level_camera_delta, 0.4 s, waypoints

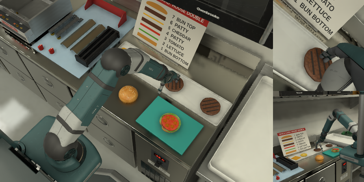R 126 1171 791, -8 99 -8, 70 12 70, 96, tips 15 -16 121, 21 110 122, 4 109 123. Base. Camera 1207, -3 84 55, 100 3 0

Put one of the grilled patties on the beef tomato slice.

R511483512504500496500t500500500i500499500m500502499 B500500500
